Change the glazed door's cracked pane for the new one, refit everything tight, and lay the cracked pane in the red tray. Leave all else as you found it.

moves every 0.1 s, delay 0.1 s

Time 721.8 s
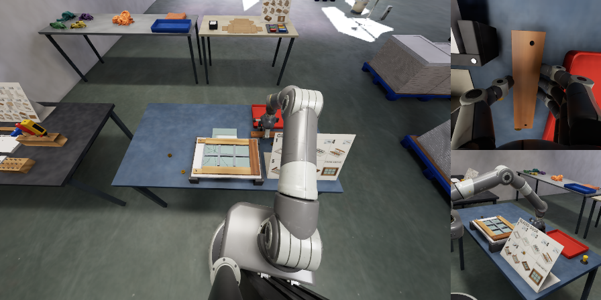C556 R569711424501600499504500600046t500464675i530534678m500534678r470534678e558581347 E511557

R499506500
hold
hold
hold
R500500500500501500500t500517496i500489498m500489498r500490498
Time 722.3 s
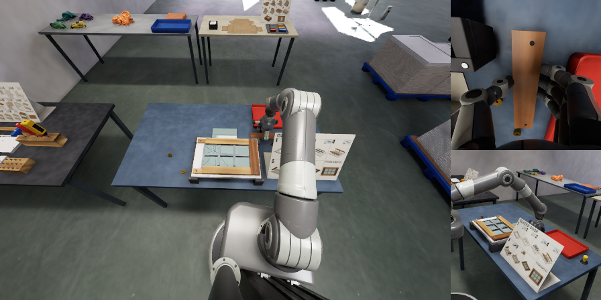C556 R569713425501600500504500600046t500464675i530534678m500534678r470534678e558582348 E511557

Rt500499500i500499500m500499500r500499500
Rt500499500i500501500m500501500r500501500
R500498500
R500489499t500500499i500502500m500502500r500502500
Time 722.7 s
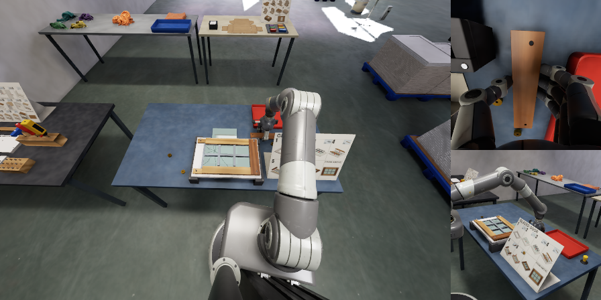C556 R569712425500600500505500600051t500461676i530535678m500535678r470535678e558582348 E511557

R500476500t500499500i500503500m500503500r500503500
R500460500t500489500i500513500m500513500r500512500
R498450499t500488501
R491451495499505500500i500509500m500509500
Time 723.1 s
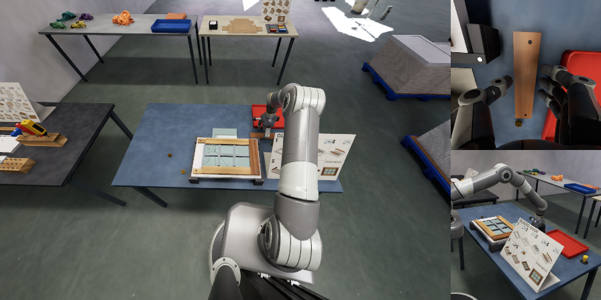C556 R569699425501600501505499600062t500457676i530542678m500543678r470542678e557571343 E511557

R481457490499513500500t500495500
R469470485499524500500e481472485
R463482480499533500500e476476486
R462489476499536500500e471478485
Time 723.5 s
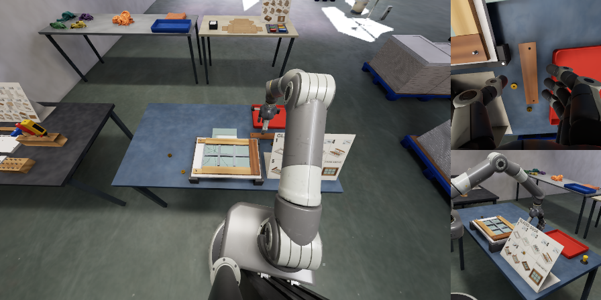C556 R558683420501600500532499595075t500450676i530548678m500548678r470548678e548559336 E511557

R464490472500536500500e470477482
R472489467500536500500
R481489463499537501500
R490490458499537501500
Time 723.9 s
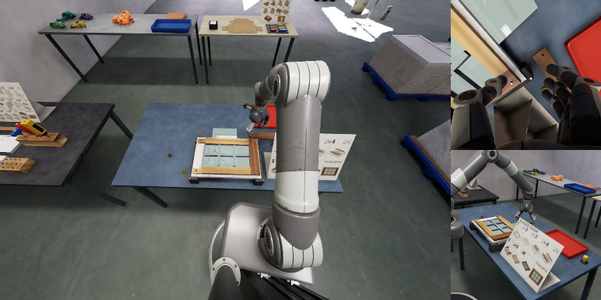C556 R544678406501600500578499562075t500450676i530548678m500548678r470548678e537547327 E511557

R497491454499536500500
R502491454500536500500
R504496457500534500500
R503515470499522500500
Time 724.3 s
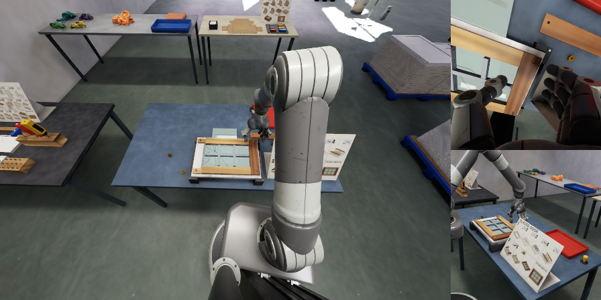C556 R543674387500600501599500510075t500450676i530548678m500548678r470548678e532537313 E511557

R502534484499510500500
R501538494
R500531498
R500521498
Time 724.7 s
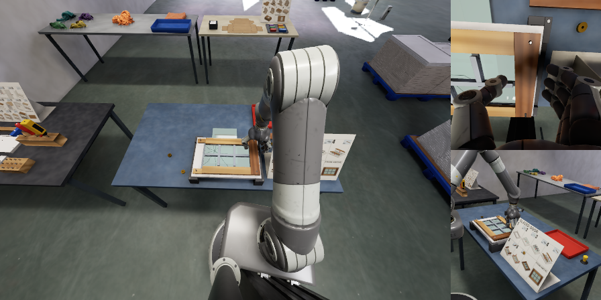C556 R543687379500600500600500495075t500450676i530548678m500548678r470548678e531542320 E511557

R501513500
R501506500500500500500
R500501500
hold
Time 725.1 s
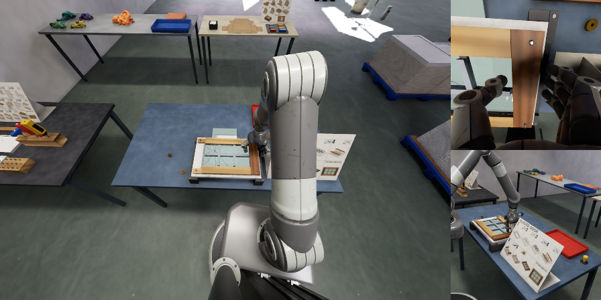C556 R543693379500600500600500495075t500450676i530548678m500548678r470548678e531544322 E511557

hold
R499501501t500504500i500496500m500496500r500496500
Rt500505500i500495500m500495500r500495500
Rt500505500i500495500m500495500r500495500
